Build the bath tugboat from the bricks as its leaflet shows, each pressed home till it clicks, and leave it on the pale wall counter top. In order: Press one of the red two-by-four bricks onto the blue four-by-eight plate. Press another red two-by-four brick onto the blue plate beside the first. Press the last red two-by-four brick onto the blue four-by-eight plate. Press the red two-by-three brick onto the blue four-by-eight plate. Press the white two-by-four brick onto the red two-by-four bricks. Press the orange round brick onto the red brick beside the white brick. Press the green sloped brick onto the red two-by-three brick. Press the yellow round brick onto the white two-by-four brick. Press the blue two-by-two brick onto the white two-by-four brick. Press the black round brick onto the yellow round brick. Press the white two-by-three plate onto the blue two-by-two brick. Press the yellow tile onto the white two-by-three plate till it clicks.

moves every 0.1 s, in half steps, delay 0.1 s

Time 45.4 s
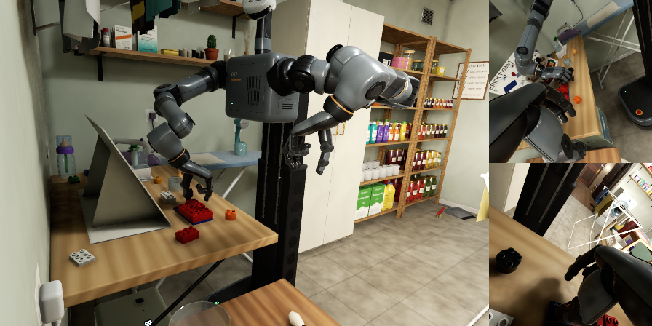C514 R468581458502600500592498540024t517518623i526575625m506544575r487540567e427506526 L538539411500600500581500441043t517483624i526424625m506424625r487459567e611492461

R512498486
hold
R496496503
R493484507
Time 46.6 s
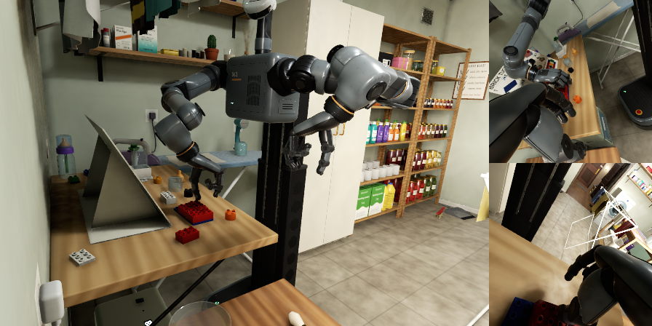C514 R476574448502600500592498540024t517518623i526575625m506544575r487540567e436502517 L538539411500600500581500441043t517483624i526424625m506424625r487459567e611492461

hold
hold
hold
R499512496
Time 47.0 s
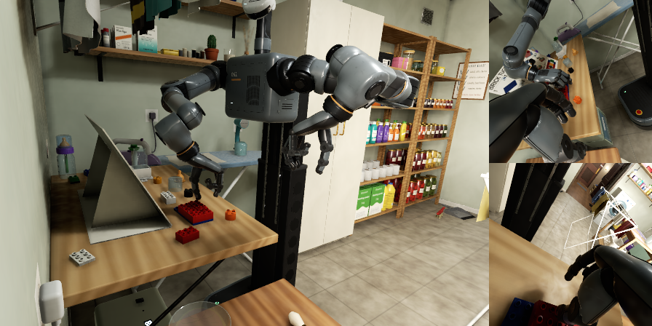C514 R476574448502600500592498540024t517518623i526575625m506544575r487540567e435502518 L538539411500600500581500441043t517483624i526424625m506424625r487459567e611492461

R499520494
R499518496e514500489
R500514498e509494492
R500514498e509494492
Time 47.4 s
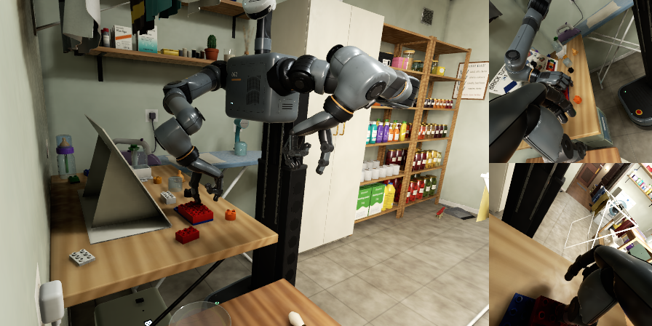C514 R475577447502600500592498540024t517519623i526575625m506544575r487540567e438502516 L538539411500600500581500441043t517483624i526424625m506424625r487459567e611492461

R500518500e509498492
R498524500t499499501
R498528498
R500526498t499498501
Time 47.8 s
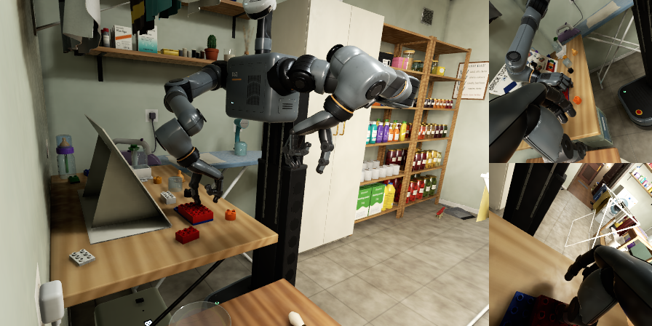C514 R475578447500600499592500539022t518520623i526575625m506544575r487540567e439501515 L538539412500600500581500441043t517483624i526424625m506424625r487459567e611492461

hold
Rt498496501
R498522500
R498512500
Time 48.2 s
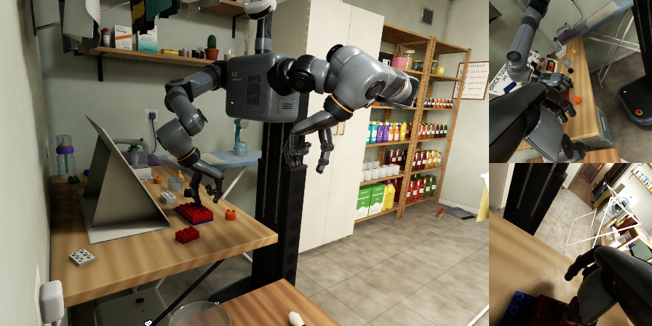C514 R476578447500600498592501539023t518520623i526575625m506544575r487540567e439501515 L538539412500600500581500441043t517483624i526424625m506424625r487459567e611492461

R498498500
R498482500t498496501
R498468500
R500474502t500501500
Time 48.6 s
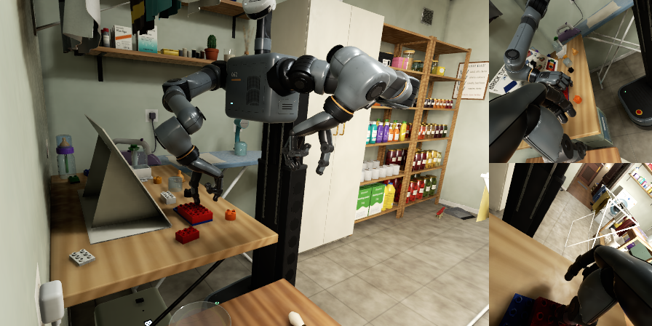C514 R475575447501600500592499540027t516516624i526575625m506544575r487540567e437500516 L538539411500600500581500441043t517483624i526424625m506424625r487459567e611492461

hold
Rt501502499
hold
hold
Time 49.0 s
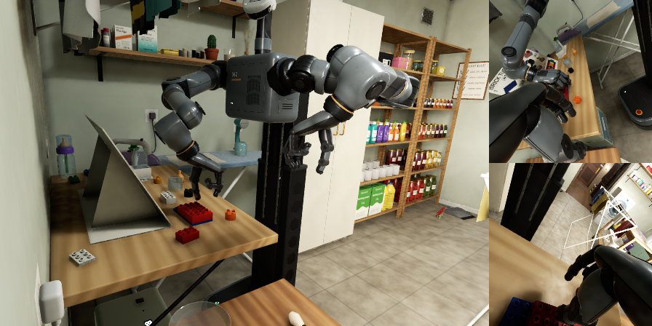C514 R475573447502600500592498540025t517518624i526575625m506544575r487540567e436500516 L538539411500600500581500441043t517483624i526424625m506424625r487459567e611492461

hold
R499494496500504500500t500496500i500504500
R498490486498514500500
R493494463496536503500
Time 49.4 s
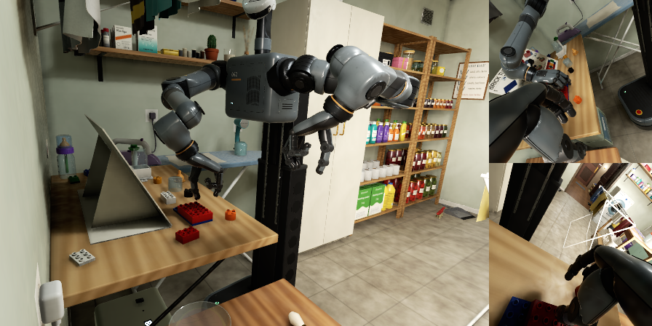C514 R475572446502600499594499535029t517515623i526577625m506544575r487540567e436499516 L538539411500600500581500441043t517483624i526424625m506424625r487459567e611492461

R487498439495558505500e496492499
R486502421493574505500i500501500e498488498
R484502409490584504500e498490500
R483502405487588504500e499492496
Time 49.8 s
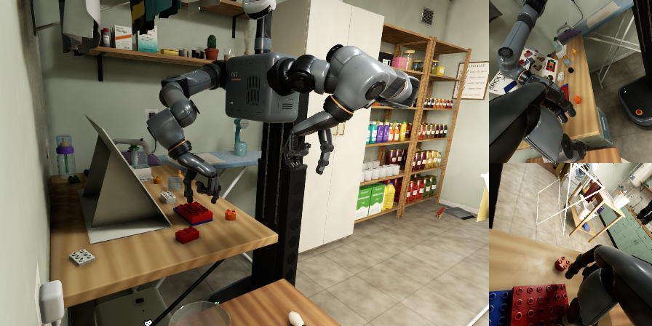C514 R472573429496600496598503482031t517514623i526579625m506544575r487540567e436497515 L538539411500600500581500441043t517483624i526424625m506424625r487459567e611492461

R483502405484588503500e503488493
R486504411484584501500
R486504417484578501500
R492506441486556500500e525508490
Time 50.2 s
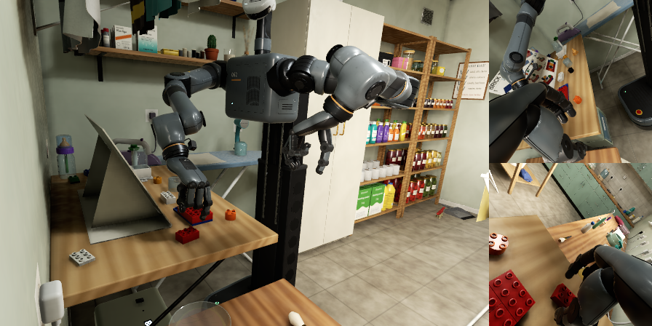C514 R468573409490599491569500427031t517514623i526579625m506544575r487540567e440495512 L538539411500600500581500441043t517483624i526424625m506424625r487459567e611493461

R496508464488532500500e516522497
R497508484492514499500e508516499
R497504494e504506499
Re502502500
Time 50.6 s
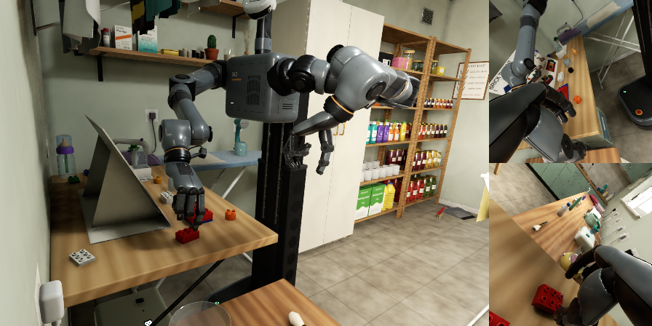C514 R468575404489599487557496418031t517514623i526579625m506544575r487540567e443498512 L538539411500600500581500441043t517483624i526424625m506424625r487459567e611492461

hold
R500502500t500503500i500497500
R494516501502502502500t500504500i500496500
R488532502t500511499i499490499m500500498r500500498
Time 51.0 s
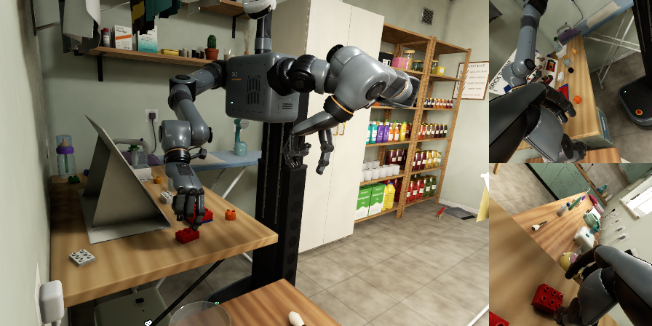C514 R467576404488599488557497418028t517516623i526577625m506544575r487540567e444499512 L538539411500600500581500441043t517483624i526424625m506424625r487459567e611492461

R490536502500500502500t500502500i500498500m500499500r500499500
R496534501t500498500i500502500m500500501r500500501
R498520502r500500501
R500506502i500502500
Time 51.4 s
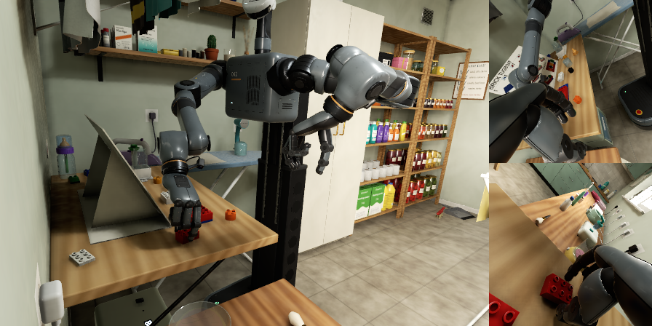C514 R466583405488598488557497418025t517518623i526575625m506544575r487540567e448503512 L538539411500600500581500441043t517483624i526424625m506424625r487459567e611492461

hold
R500500500
hold
Rt500503500i500498500
Rt500505500i499495500
Rt500505500
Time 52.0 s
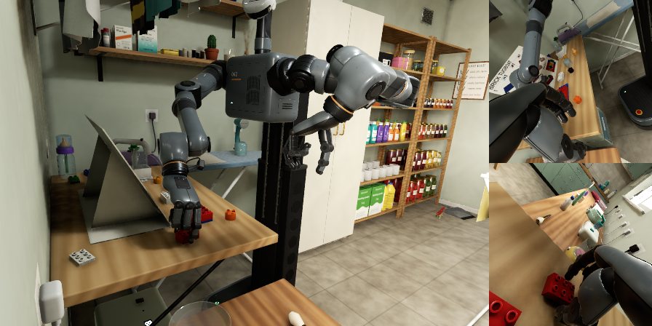C514 R466583405487598488557497418024t517518623i526575625m506544575r487540567e448503512 L538539411500600500581500441043t517483624i526424625m506424625r487459567e611492461

Rt500504500i499495500
Rt500503500i499495500
Rt500503500i499495500
Rt500503500i499495500
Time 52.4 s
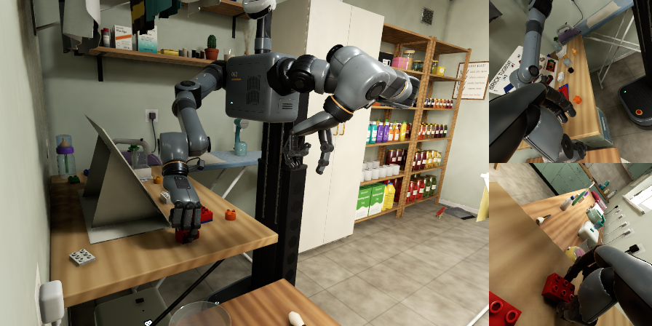C514 R466583405487598488557497418017t517523623i525568625m506544575r487540567e448503512 L538539411500600500581500441043t517483624i526424625m506424625r487459567e611492461

Rt501506499i500494498m500500499
Rt502518496i499482494m500500497r500500497
Rt504530490i498472488
R500496500t504532488i498471486m500500497r500500497
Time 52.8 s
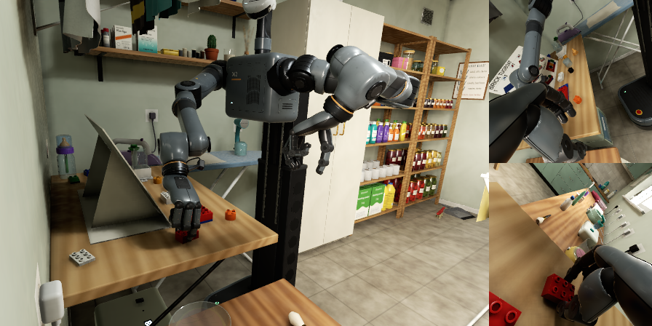C514 R466583405487598488557497418014t516524623i525566625m506544573r487540565e448503512 L538539411500600500581500441043t517483624i526424625m506424625r487459567e611492461

R500482500t505533488i497469486m500500497r500500497
R500466502t507532488m500500497r500500497
R498450511502494500500m500500497r500500497
R494440523502482500500m500500497r500500497
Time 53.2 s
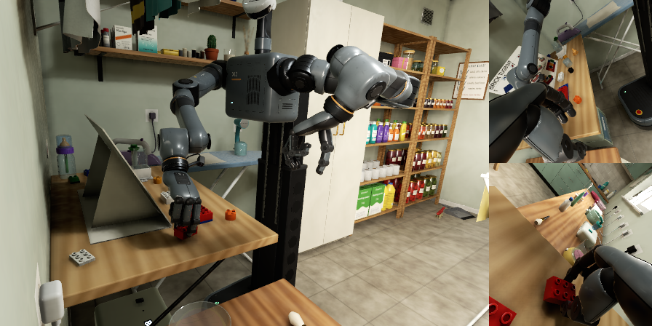C514 R466578405487598488557497418012t512526623i525566625m506544570r487540561e442499513 L538539411500600500581500441043t517483624i526424625m506424625r487459567e611492461

R489446553504460497500
R484458582505436495500t510531488i497468485m500500497r500501497
R481474601505418495500e439506545
R480488609505410495500m500500497e457512542
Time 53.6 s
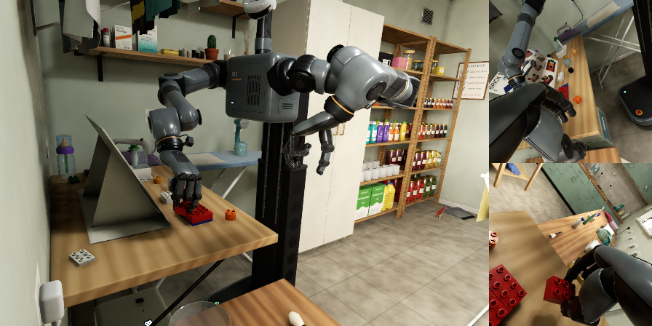C514 R463567418493599487583498444012t513527623i525566625m506544566r487541558e427496521 L538539411500600500581500441043t517483624i526424625m506424625r487459567e611492461

R481500611503408493500t510531488m500501498r500501499e471518531
R480514609499410494500e479522528
R483532598497418496500e488524522
R486542584497432496500e496522513
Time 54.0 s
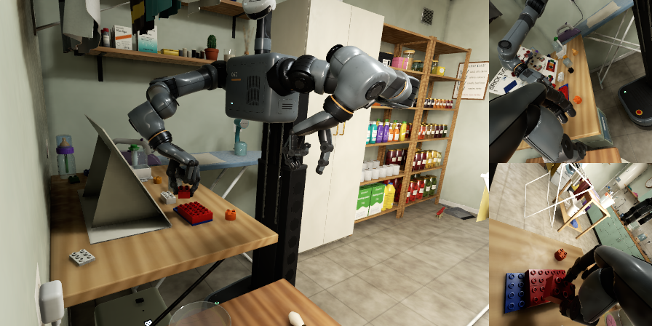C514 R459569442505599485600496507013t514526623i525566625m506545564r487542557e421501529 L538539411500600500581500441043t517483624i526424625m506424625r487459567e611492461

R491544554500456498500
R496538525502478498500
R499522508
R500506502
